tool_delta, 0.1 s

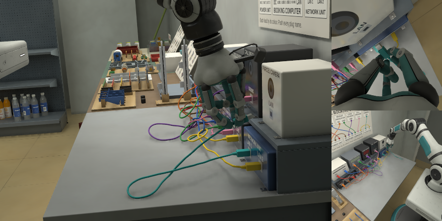R 128 245 931, 29 96 2, -95 29 -8, 30, tips 0 28 100, 14 -4 148, 11 17 147, -12 16 146, -13 -4 149. Base. Camera 379, -2 23 97, 100 7 0

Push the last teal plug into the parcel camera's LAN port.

R500495502500500500499t500500500i491501496m500500500r500500500l508500496 B500500500
